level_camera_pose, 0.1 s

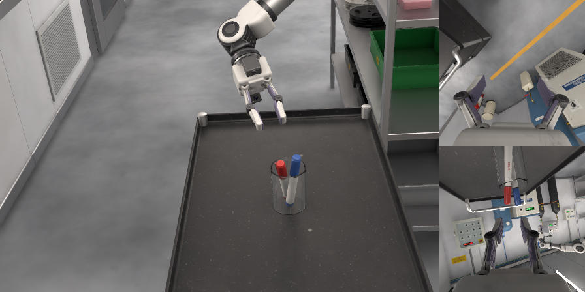R 51 579 1057, 25 47 -85, 97 -14 20, 35. L 474 436 424, 0 100 0, 67 0 -75, 96. Camera 1613, -4 51 86, 100 8 0
R513645514525547415597486520035 L619609356500600500567500425096

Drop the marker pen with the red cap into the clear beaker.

R511635519525547415597486520072
